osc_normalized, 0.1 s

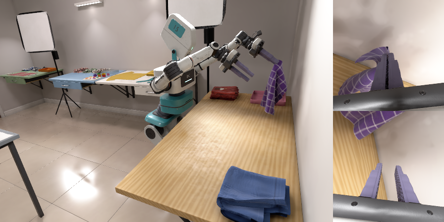R 593 -103 1072, 78 10 -61, 62 -25 75, 30. L 698 68 1127, 83 -10 -55, 31 -73 61, 2. Base. Camera 862 -1292 1369, -54 75 -38, 83 56 -8

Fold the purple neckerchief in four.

[-0.024, -0.078, -0.026, 0.032, 0.028, 0.008, 0.53, 0.001, -0.037, 0.005, 0.093, -0.008, -0.044, 0.96, 0.000, 0.000, 0.000]
